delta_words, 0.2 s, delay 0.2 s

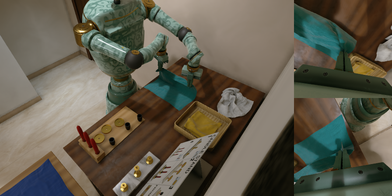R 71 762 1014, -1 100 1, -50 -2 87, 2. L 244 763 846, 0 100 0, 91 0 -42, 2. Base. Camera 897, -2 72 69, 100 2 0

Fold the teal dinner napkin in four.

R left 22 down 36 near 15 tipaway 0 open 1 L left 25 down 35 near 20 tipaway 0 open 1 B500500500
